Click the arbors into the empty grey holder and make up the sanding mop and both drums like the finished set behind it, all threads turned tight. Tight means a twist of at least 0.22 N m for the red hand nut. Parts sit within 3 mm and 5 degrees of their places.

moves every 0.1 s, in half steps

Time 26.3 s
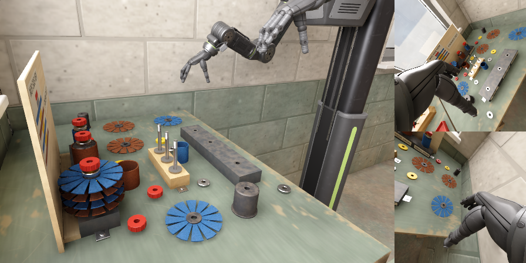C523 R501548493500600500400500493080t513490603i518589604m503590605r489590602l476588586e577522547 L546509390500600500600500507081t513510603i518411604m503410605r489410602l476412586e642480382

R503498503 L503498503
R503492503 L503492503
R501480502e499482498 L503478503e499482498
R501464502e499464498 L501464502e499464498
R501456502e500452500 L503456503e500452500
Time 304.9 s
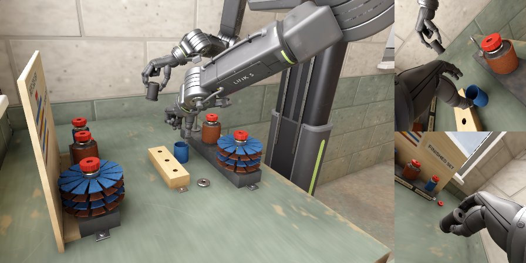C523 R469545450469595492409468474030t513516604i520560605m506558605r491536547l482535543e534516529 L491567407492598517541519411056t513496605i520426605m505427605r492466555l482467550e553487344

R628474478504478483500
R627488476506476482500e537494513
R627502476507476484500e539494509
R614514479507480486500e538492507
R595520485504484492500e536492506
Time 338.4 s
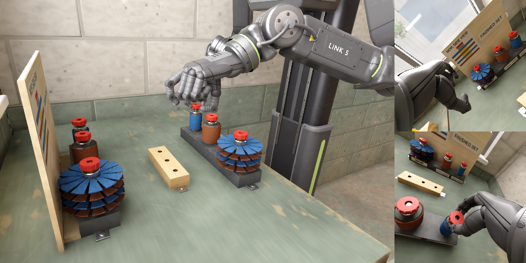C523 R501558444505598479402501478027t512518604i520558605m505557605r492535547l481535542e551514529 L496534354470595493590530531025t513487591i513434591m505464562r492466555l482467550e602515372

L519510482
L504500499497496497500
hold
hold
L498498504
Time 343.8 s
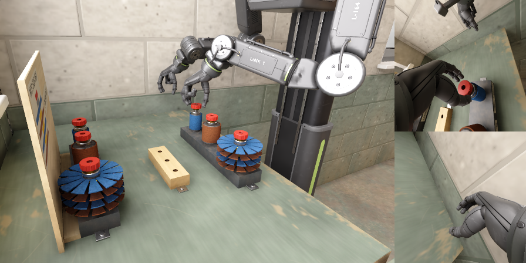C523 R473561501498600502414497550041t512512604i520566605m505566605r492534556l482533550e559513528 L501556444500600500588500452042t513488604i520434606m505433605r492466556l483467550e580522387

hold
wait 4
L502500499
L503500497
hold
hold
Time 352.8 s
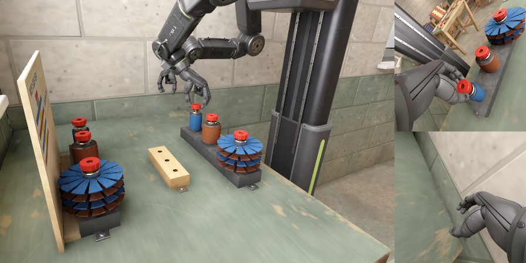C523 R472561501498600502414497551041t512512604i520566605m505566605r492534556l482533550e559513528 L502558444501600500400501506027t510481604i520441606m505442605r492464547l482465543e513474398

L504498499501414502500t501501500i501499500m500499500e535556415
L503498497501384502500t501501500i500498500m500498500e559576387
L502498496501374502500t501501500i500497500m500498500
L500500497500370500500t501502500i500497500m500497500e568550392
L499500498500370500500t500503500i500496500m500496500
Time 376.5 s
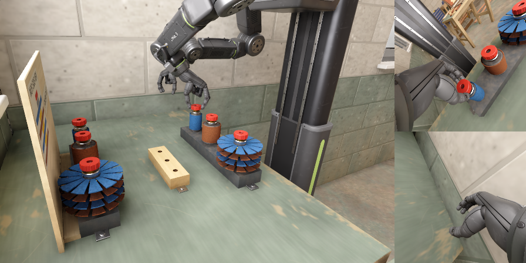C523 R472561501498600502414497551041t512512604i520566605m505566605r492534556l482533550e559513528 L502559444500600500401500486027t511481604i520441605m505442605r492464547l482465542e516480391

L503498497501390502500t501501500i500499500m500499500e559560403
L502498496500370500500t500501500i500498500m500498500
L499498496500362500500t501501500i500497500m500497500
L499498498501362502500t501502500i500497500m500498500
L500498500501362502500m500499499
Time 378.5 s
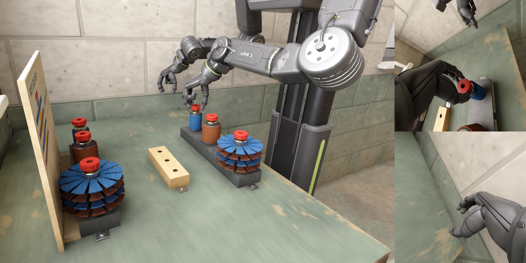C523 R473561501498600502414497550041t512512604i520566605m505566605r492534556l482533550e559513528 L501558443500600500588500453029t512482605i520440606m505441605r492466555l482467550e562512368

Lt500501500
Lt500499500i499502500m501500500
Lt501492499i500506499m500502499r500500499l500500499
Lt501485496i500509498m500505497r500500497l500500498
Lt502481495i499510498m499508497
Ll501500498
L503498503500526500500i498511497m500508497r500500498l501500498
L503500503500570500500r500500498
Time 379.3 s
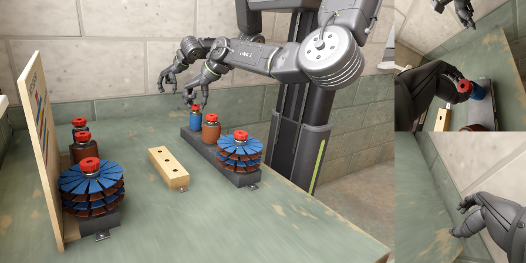C523 R473561501498600502414497550041t512512604i520566605m505566605r492534556l482533550e559513528 L501559443500600500584500445026t512480604i520441605m505442604r492466552l483467547e561511367

L503500503500610500500r500500498l500500498
L504498502502630499500
L503498500500632497500m500508498r500500498l500500498
L503498497499632498500
L504498499500632500500
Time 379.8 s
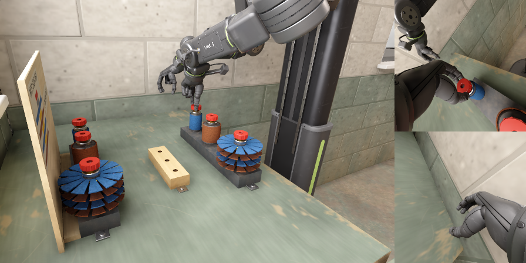C523 R472561501498600502414497551041t512512604i520566605m505566605r492534556l482533550e559513528 L501559444499600498501498400026t512480604i520440605m505442605r492467549l483467544e536490360

L504498499502636499500r500499498l500499499
L506498500503638497500
L507498499502638496500
L507498499500636497500
L507498499500636497500r499499499l500499499e441466616
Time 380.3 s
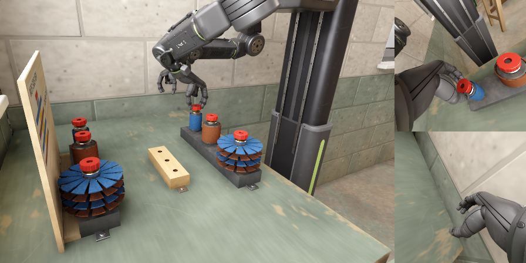C523 R472561501498600502414497551041t512512604i520566605m505566605r492534556l482533550e559513528 L501559444500600500420500440026t511480604i519440605m505442605r492466548l482466544e523486379

L506496498500612500500e444446598
L505496496500566500500
hold
hold
hold
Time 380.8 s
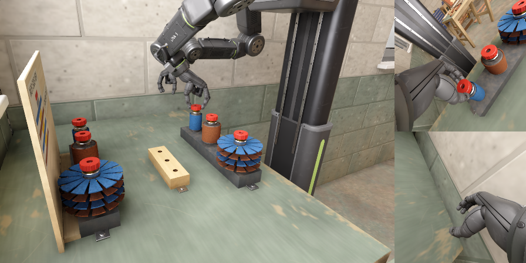C523 R472561501498600502414497550041t512512604i520566605m505566605r492534556l482533550e559513528 L502559444501600500401501487026t511481604i519441605m505442605r491465547l482465543e516480392

L505498496498500501500t504481495i500509498r500499500
L503498497498476501500t502491498i500505499m500504499e510514478
L503498497500430500500t501500500i499500500m500501500r500501500e536544438
L503498497500390500500t500501500i499499500m500499500r500501500e562560403
L502498496501368502500t501501500i499498500m500498500
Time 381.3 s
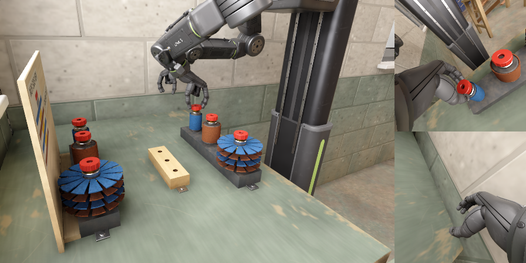C523 R472561501498600502414497550041t512512604i520566605m505566605r492534556l482533550e559513528 L502559444500600499415500447030t510483604i519440605m505441606r492465547l482465543e521485383

L500500497501362502500t501501500i500497500m500498500
L499498498501360502500t501502500i500497500m500498500
L500498500501360502500t500503500i500497500m500498499
L500498500501360502500i500499500
L503498500504362502500
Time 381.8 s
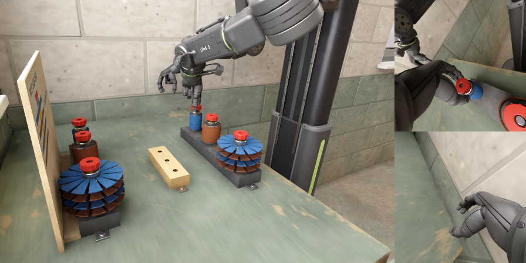C523 R473561501498600502414497550041t512512604i520566605m505566605r492534556l482533550e559513528 L501559443500600497494497400036t511485604i519436605m505437605r492465547l482465543e535491363

L503494503505364503500i500501500
L503494503505362503500m500501500
L501494502504360505500t501500500m500500501r500500501l500500501
L499494498502384506500r500502502l500501502
L499494496501428504500r500501505l501502503
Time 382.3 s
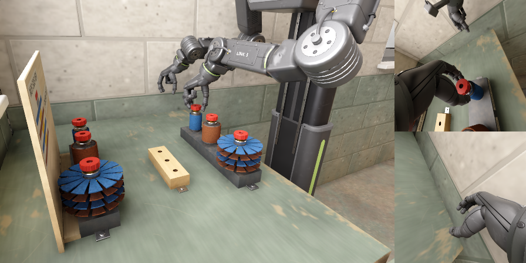C523 R473561501498600502414497550041t512512604i520566605m505566605r492534556l482533550e559513528 L502559444501600500584499446036t511486604i519437605m505437606r492466549l482466544e559509366

L497494497501468504500t501499500i501500500r500500503l500501504
L497496497r500500503l500501503
Lr500499503
Li500499500r500500503l500500501
Lt501495500i500505500m500506500r500500503l501500503
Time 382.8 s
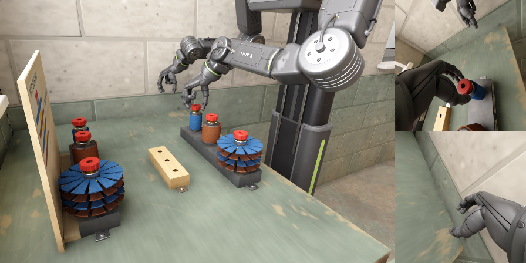C523 R472561500498600502414497550041t512512604i520566605m505566605r492534556l482533550e559513528 L501559443500600500588500453036t512485604i520437605m505437606r492466554l482467548e562512368

hold
Lt500495500i500505500m500506499
Lt501500500i500501500m500501499
Lt501493499i499504499m500504499r500500499l500500499
Lt501486497i499507498m500507498r500500498l500500498
Lt502481495i499510498m500509497r500500497
Lt502482495l501500498
L504500502500526500500t502482495i499510498m499509497r500500498l501500498
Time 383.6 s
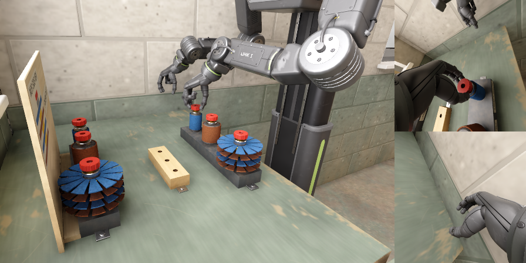C523 R473561501498600502414497550041t512512604i520566605m505566605r492534556l482533550e559513528 L501559443500600500588500453026t512481604i521441605m506443605r492467553l482467548e562512368

L503500503500570500500t502488497i499508498m499506498r500500498
L504500505500610500500m500506498r500500498l500500498
L504498502500630497500r500500498l500500498
L503498500500634497500r500500498
L503498497500632497500t504487497r500500498l500500498
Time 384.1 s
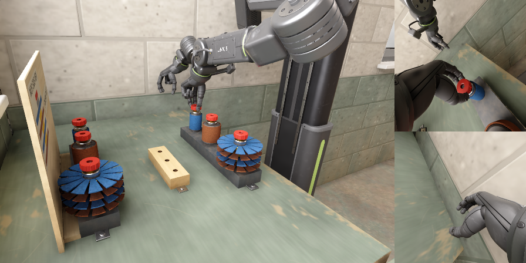C523 R472561500498600502414497551041t512512604i520566605m505566605r492534556l482533550e559513528 L501559444500600499530499405027t511481604i521441605m505442605r492467550l482467545e542494359

L504498499502632499500t504485497i498508498m500507498r500499498l500499498
L506498500502634499500t503484497i498510498m500508498
L507498499503638497500t502483496i498512497m500509497
L507498499503638497500r500499499l500499499
L507498499502638499500
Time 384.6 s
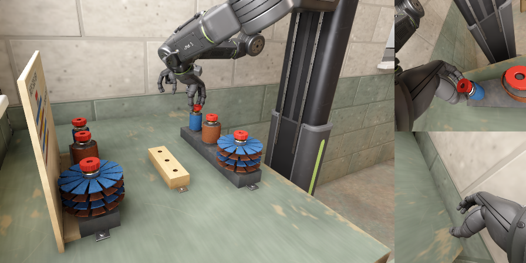C523 R473561501498600502414497551041t512512604i520566605m505566605r492534556l482533550e559513528 L501559444499600500442499418026t512480604i520440605m504442605r492466548l482466543e525487374

L510498499499636498500e441464616
L507496496499612498500t503486497i499510498m501508498r499499499e444446600
L505496496499566498500t503486497i499508499m501506499e462454564
Lt503484496i499508498m500506498
Lt503482495i499510498m500508497r500499500
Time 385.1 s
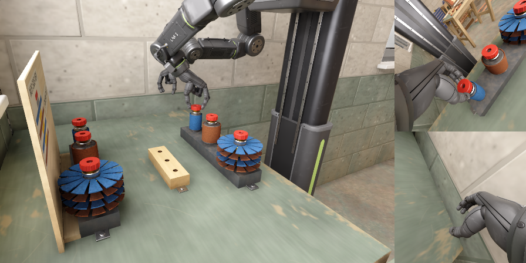C523 R472561501498600502414497551041t512512604i520566605m505566605r492534556l482533550e559513528 L502559444501600500401501485027t512481605i520441606m505443606r491465547l482465543e516480392

Lt503481495i499510497
L503498495
L505498496498476501500t502491498i499505499m500504499e512514477
L505498496498430501500t501500500i499500500m500501500r500501500e538546436
L505498496500390500500t501501500i500499500m500499500e560562401
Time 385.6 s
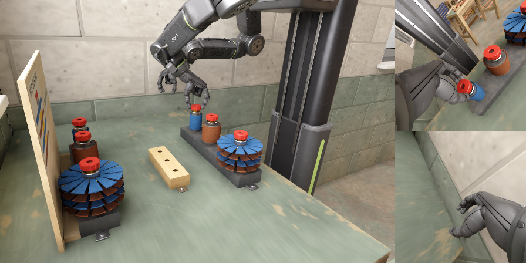C523 R472561501498600501414497550041t512512604i520566605m505566605r492534556l482533550e559513528 L502559444500600500402500479027t510481604i520441606m505442606r492464547l482465543e518482388

L502500496501368502500t501501500i500498500m500498500
L500500497501362502500t501501500i500497500m500498500
L499498498501362502500t501503500i500497500m500498500
L500498500501362502500i500497500m500498499
L500498500501362502500m500498499
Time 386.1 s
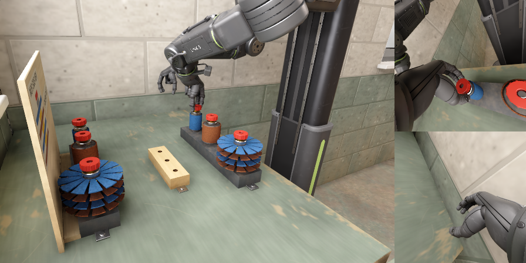C523 R473561501498600502414497550041t512512604i520566605m505566605r492534556l482533550e559513528 L501559443500600498473498404035t511485605i520437606m505437606r492465547l482465543e532490366

L504498502503362500500
L505496503504362502500
L504494505505362503500
L501494502504360505500r500500503l500500502
L499494498502384506500t501500500r500501503l500501503
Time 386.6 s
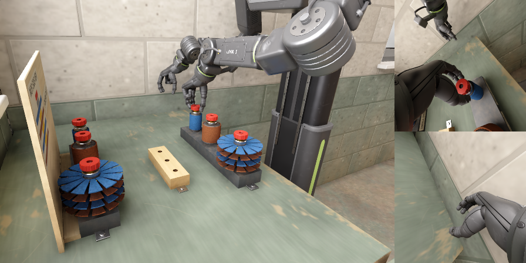C523 R473561500498600502414497550041t512512604i520566605m505566605r492534556l482533550e559513528 L502559444502600499569498428037t512486605i520436606m505436605r492465548l482465543e554505363

L499494496501428504500i500501500m501500500r500501506l500502505
L497496497501468504500t501499500l500501503
L499496498
Lr500500502l501500501
Lr500500502l501500501
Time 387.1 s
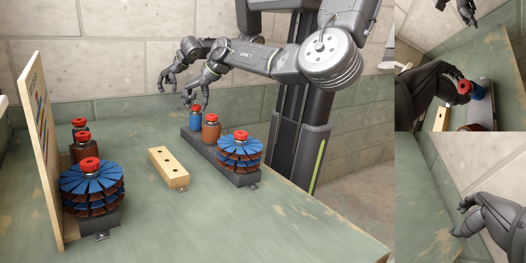C523 R472561501498600502414497550041t512512604i520566605m505566605r492534556l482533550e559513528 L501559443500600500588500453036t513485605i520436606m505436605r492466554l482467547e562512368

Lt500495500i500506500m500505500l501500503
hold
Lt500495500i500506500m500505500
Lt500501500i500501500m500505500
Lm500506500
Lt500495499i499505499m500502499
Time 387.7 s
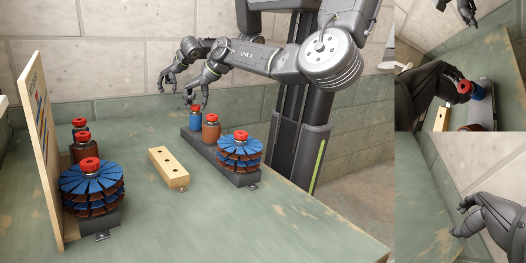C523 R472561501498600502414497550041t512512604i520566605m505566605r492534556l482533550e559513528 L501559443500600500588500453028t513482605i520440606m506442606r492466555l482467550e562512368

Lt501488498i499509498m500504498r500500498l500500498
Lt501482496i499511498m499507497
L503500500500526500500t501487497i499509498m499506498r500500497
L504500502500570500500l500500498
L504500502500610500500m500506498r500500498
L503500500500630500500t502487497r500500498l501500498
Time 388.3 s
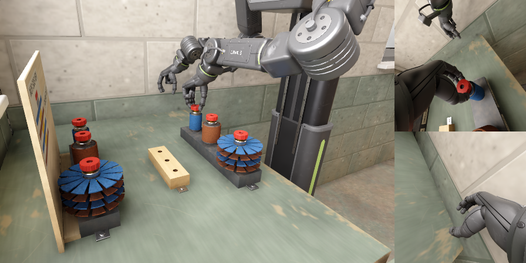C523 R473561500498600502414497550041t512512604i520566605m505566605r492534556l482533550e559513528 L501559444500600500559500419027t511481604i520441606m504442605r492466552l482467547e554505362

L502498499502634499500t502486497i499510498m501507498r500500498l501499498
L500498497500634497500t503484496i499510497m501508497r500500498
L502498499499634498500t503482496i498511497r500500498l500500498
L503498500502636499500i498512497m500509497r500500498l500500498
L504498499503636497500t501483496r500499498
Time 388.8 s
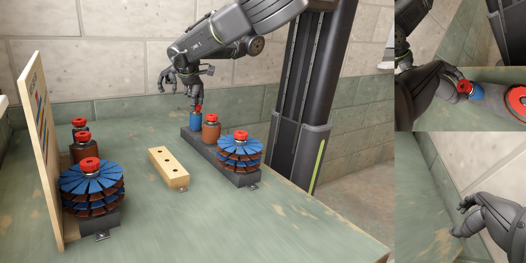C523 R473561501498600502414497551041t512512604i520566605m505566605r492534556l482533550e559513528 L501559444499600499460499408026t513480604i521441606m505442605r492466549l482466544e530487366

L504498499503636497500
L506498498502636499500
L507498499500638500500e441464616
L506498498500612500500e445446599
L503496497500566500500t503482495r499499499l500499499
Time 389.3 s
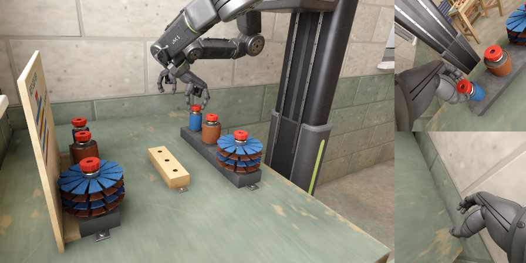C523 R472561501498600502414497551041t512512604i520566605m505566605r492534556l482533550e559513528 L502559444500600500403500476026t511481605i521442606m505443605r492465548l482466544e518482388

hold
hold
hold
hold
L504498499500454500500t502491498i499505499m500504499e522528461
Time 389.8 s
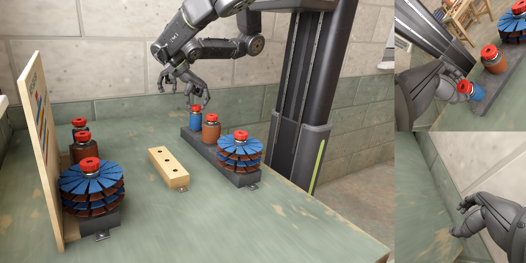C523 R472561501498600502414497551041t512512604i520566605m505566605r492534556l482533550e559513528 L502559444500600500401500485026t511481605i521442606m505443605r491464547l482465543e516480392

L503498497498408501500t501500500i500501500m500501500e549556419
L502498496500372500500t500501500i500499500m500499500
L500498494500364500500t500501500i500498500m500498500
L500498497501362502500t501501500i500497500m500498500
L497498500501362502500t501502500i500497500m500499500
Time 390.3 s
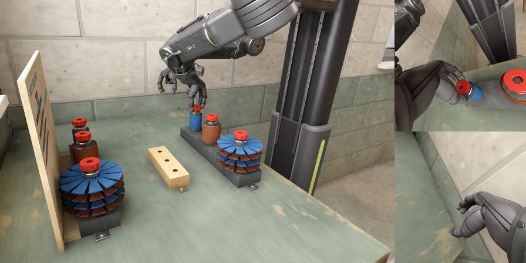C523 R473561500498600502414497550041t512512604i520566605m505566605r492534556l482533550e559513528 L502559443500600499453499411032t511483605i521439606m505438606r491464547l482465543e528489371

L498498501501362502500t501503500i499496500m500497499r500500502l500501503
L500498500503362500500t501502500r500501503
L504498502504362502500r500502504l500501505
L503496503505362503500i500500499r500501504
L503494503504362505500m501500500r500500503
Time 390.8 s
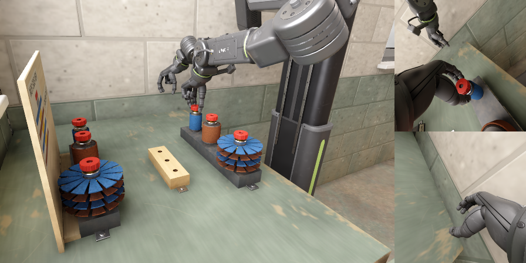C523 R472561500498600502414497550041t512512604i520566605m505566605r492534556l482533550e559513528 L502560444502600499553498415037t512486605i520436605m505436605r491466552l482466548e546498360

L500494500501368504500t500499500r500500503l500500501
L499496496501406504500m500501500l500500501
L499496496501450504500r500500502
hold
Lr500500501
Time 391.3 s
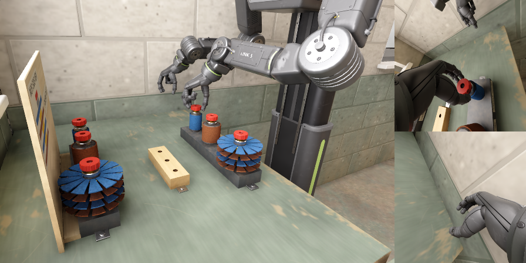C523 R473561501498600502414497550041t512512604i520566605m505566605r492534556l482533550e559513528 L501559443500600500588500453036t513485605i520436605m505436605r491466555l481466549e562512368

hold
Lt500497500i500502500m500503500l501501501
Lt500495500i500504500m500505500
Lt500495500i500504500
Lt500495500i500504500m500505500
Lt500501500i500499500m500502500
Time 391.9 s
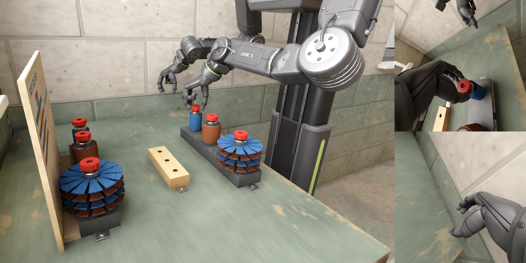C523 R473561501498600502414497550041t512512604i520566605m505566605r492534556l482533550e559513528 L501559443500600500588500453029t513482605i520439605m505441606r491466555l482467550e562512368

Lt501493499i499502500m500503499
Lt501486497i499506499m500505498r500500498l500500498
Lt502481494i499509498m500508497l501500498
L501500502500508500500r500500497
L503500503500546500500t502482495i499509498m500509497l501500498
L503500503500592500500r500500498
L503498503500624500500r500500498l500500498
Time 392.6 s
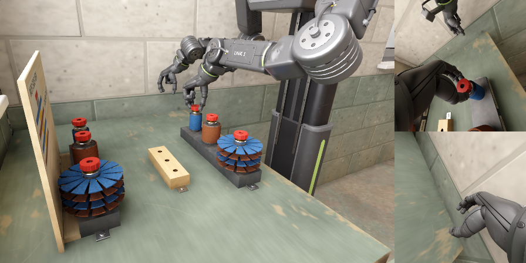C523 R473561500498600502414497550041t512512604i520566605m505566605r492534556l482533550e559513528 L501559443500600500574500432026t512480604i520440605m505442605r492466552l483467547e556507363

L503498503500632497500r500500498l500500498
L503498500500632497500
L503498500500632497500t504481495r500500498l500500498
L503498500502634499500
L506498500503636497500
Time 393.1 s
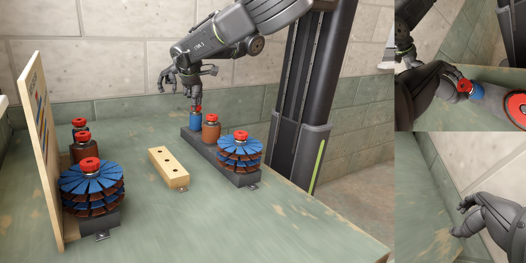C523 R473561501498600502414497551041t512512604i520566605m505566605r492534556l482533550e559513528 L501559444499600499471498404026t513479604i520439605m505442605r492467549l482467544e531487364

L508498501503638497500t501482495i499510498r500499498l500499499
L507498499503638497500
L510498499500638497500
L510498499499630498500e441454613
L507496496499590498500e452448583
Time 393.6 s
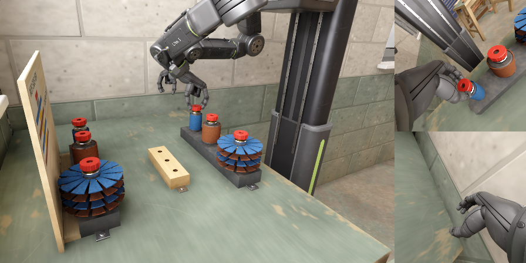C523 R472561501498600502414497551041t512512604i520566605m505566605r492534556l482533550e559513528 L501559444500600501403500475026t517480605i519440605m504443605r492466548l482466543e519484386

Lt496481494i500509498m500506498r500499499l500499499
hold
L508498494498504501500t493482494m501507497
hold
L506498495t492482495r499499500
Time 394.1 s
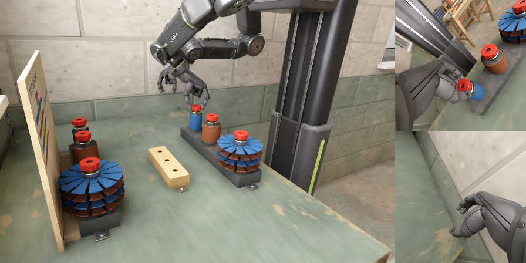C523 R472561501498600502414497550041t512512604i520566605m505566605r492534556l482533550e559513528 L501559444500600500401500485025t517479604i520440605m503443605r492465547l482465542e516480392

L506498495500494500500t494486497i499507499m501506498r500499500
L506498498500456500500t498495499i500502499m501502499e523530459
L506500498500412500500t501500500i500499500m500499500r500501500e552558422
L505500496500380500500t501501500i500498500r500501500
L503500495500366500500t502501499i500498500m499498500
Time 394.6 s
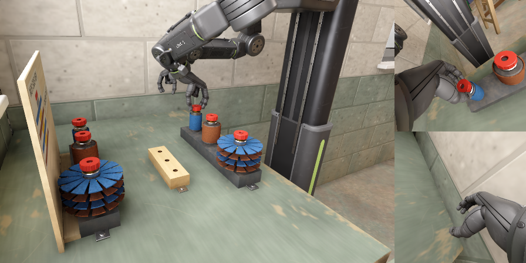C523 R472561500498600502414497550041t512512604i520566605m505566605r492534556l482533550e559513528 L501559444500600500422500438030t516482605i520438605m503440605r492465547l482465542e522486381

L503500497500362500500t502501499i500497500m500498500
L500498500500362500500t501503500m500498500
L500498500501362502500i500499500
L503498500503362503500i500501500
L505498503504362502500e598560461
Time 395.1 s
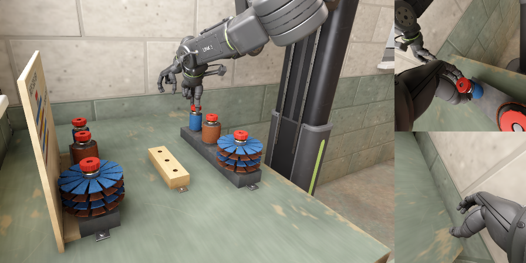C523 R472561501498600502414497550041t512512604i520566605m505566605r492534556l482533550e559513528 L501560443500600497514497401035t517485605i520436605m503437606r492465547l482465542e536491361

L505496503505364503500
L503494503504362505500t499500500m500499500r500500501l500500501
L502494499501368504500t497500500m501499500r500500503l501502504
L499494496501404504500t496500500i500499500m502499500r500499504l500501503
L499496496501448504500r500501505l501501505
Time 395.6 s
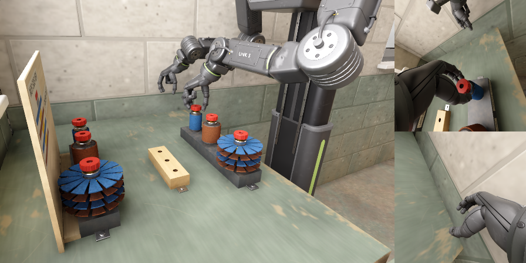C523 R473561501498600502414497550041t512512604i520566605m505566605r492534556l482533550e559513528 L502559443501600500584499446035t515485605i520437605m504437606r492465550l482467545e560511367

Lt498500500r500501503
Lr500500503l500501503
Lr500500502
Lt499497500i500502500m500504500r500501503l500500502
Lt499495500i500505500m500506500r500501502
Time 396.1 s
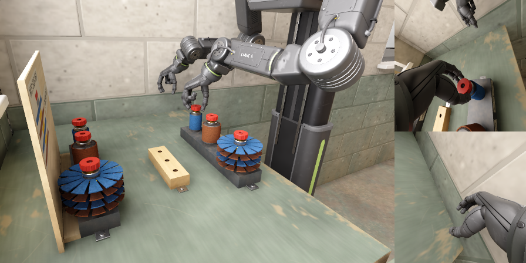C523 R473561500498600502414497550041t512512604i520566605m505566605r492534556l482533550e559513528 L501559443500600500588500453033t513483605i520437605m505438606r492466555l482467550e563512368

Lt500495500
Lt500495500i500504500m500506500
Lt501493499m500504499
Lt502478494i498510498m500510496r500500498l500500498
Lt504465485i498517495m499516492
Lt505462482i498519494m499518491r500500497l501500498
L501498502500502500500t505462481i498521493m499520491l501500498
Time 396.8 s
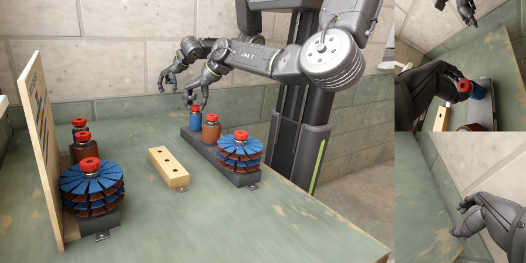C523 R473561500498600502414497550041t512512604i520566605m505566605r492534556l482533550e559513528 L501559443500600500588500453024t512479604i521440605m504443605r492466553l482467548e563512368

L501498502500512500500i497521493r500500498
L501498502500522500500t505463482r500500498l500500498
L503498503500528500500m502516493r500500498l500500498
L503498503500530500500
L503498503500532500500r500500498l500500498
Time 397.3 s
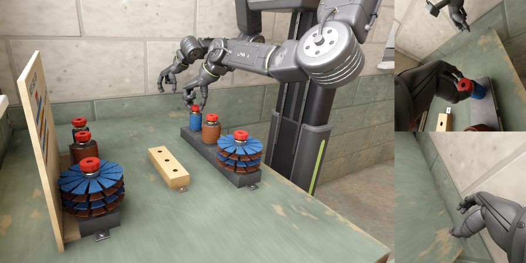C523 R472561500498600502414497550041t512512604i520566605m505566605r492534556l482533550e559513528 L501559443500600500579500439023t516479605i520440605m502446605r492467550l482467545e560509365

L504498505500532500500t500462481i497522492r500500498
L504498505502532499500
L505498506502532499500
L505498506500534500500t496463482m502514493r499499499l500499499
L505498506500534500500
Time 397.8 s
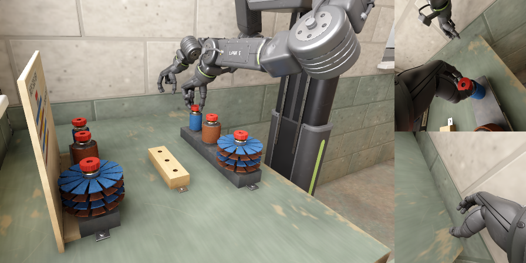C523 R472561500498600502414497550041t512512604i520566605m505566605r492534556l482533550e559513528 L501559443500600500563500422023t519479604i518439605m503446605r492466548l482466544e554504361

L505498506500534500500
L507498505502532499500t494463481r500499499l500499499
L507498505502522499500e471476491
Lt492463481r500499499
L507498505500506500500
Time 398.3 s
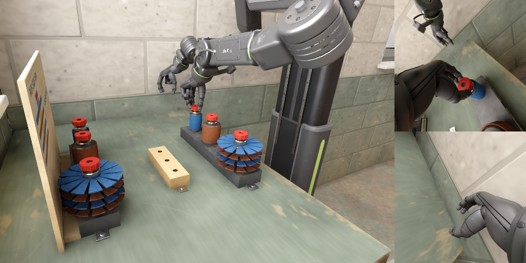C523 R472561500498600502414497550041t512512604i520566605m505566605r492534556l482533550e559513528 L501559443500600500550500413023t519479604i518439605m503446605r492465547l482465543e548499359

hold
Lt491463481r500499500
Lt494469487i500518495m501511495
Lt496490498i500506499m501504499
Lt500501500i500499500m500499500r500501500
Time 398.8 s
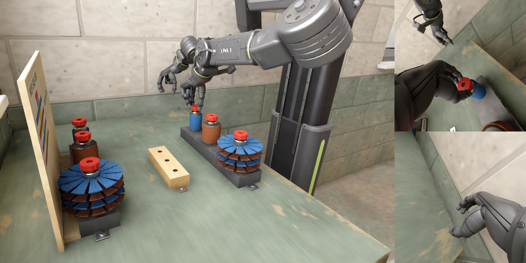C523 R472561500498600502414497550041t512512604i520566605m505566605r492534556l482533550e559513528 L500559443500600500549500413025t519480605i518439605m503446605r492464547l482465543e548499359

Lt500501500i500499500
Lt499501500i500498500m500498500
Lt500501500i500498500m500498500
Lt499506500i500495500m500494500r500500501l500500501
Lt497511499i501490500m501487499r500502502
